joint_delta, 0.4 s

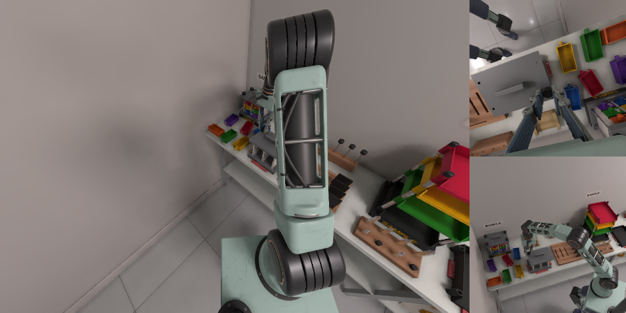R joints -7 38 -18 83 12 61 38, 589 -46 136, -1 0 -100, 78 63 0, 23. Torso joints 338. Base. Camera -5 131 647, 63 -3 -78, -6 -100 0

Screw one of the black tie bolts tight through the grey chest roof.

R417524368499599516989477 B500500500
